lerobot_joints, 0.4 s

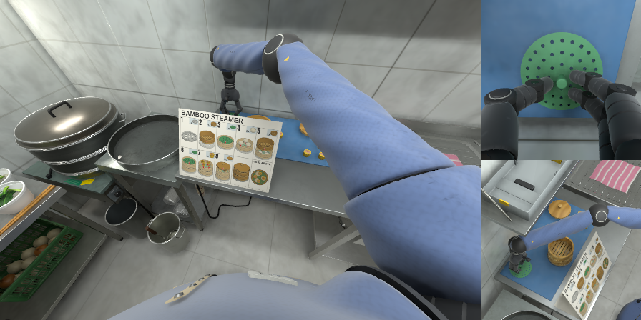R joints 99 -5 -132 36 -69 39 66, 1037 4 33, -1 0 -100, 34 94 0, 24, tips 0 -24 176, 15 22 178, -15 23 178. Torso joints 666. Base. Camera 137 -6 619, 66 -4 -75, -5 -100 0
{"j1.pos": 98.6, "j2.pos": -5.5, "j3.pos": -131.9, "j4.pos": 36.3, "j5.pos": -69.1, "j6.pos": 39.0, "j7.pos": 65.9, "grip.pos": 16, "thumb_x.pos": 0.0, "thumb_y.pos": -23.5, "thumb_z.pos": 176.4, "index_x.pos": 15.2, "index_y.pos": 22.5, "index_z.pos": 178.0, "middle_x.pos": -15.2, "middle_y.pos": 22.8, "middle_z.pos": 177.9, "t1.pos": 666.4, "forward.pos": 0.0, "left.pos": 0.0, "turn_left.pos": 0.0}

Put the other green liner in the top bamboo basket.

{"j1.pos": 98.6, "j2.pos": -5.5, "j3.pos": -131.9, "j4.pos": 36.3, "j5.pos": -69.1, "j6.pos": 39.0, "j7.pos": 66.0, "grip.pos": 9, "thumb_x.pos": 0.0, "thumb_y.pos": -18.8, "thumb_z.pos": 176.6, "index_x.pos": 15.2, "index_y.pos": 17.7, "index_z.pos": 178.3, "middle_x.pos": -15.2, "middle_y.pos": 18.1, "middle_z.pos": 178.1, "t1.pos": 666.3, "forward.pos": 0.0, "left.pos": 0.0, "turn_left.pos": 0.0}
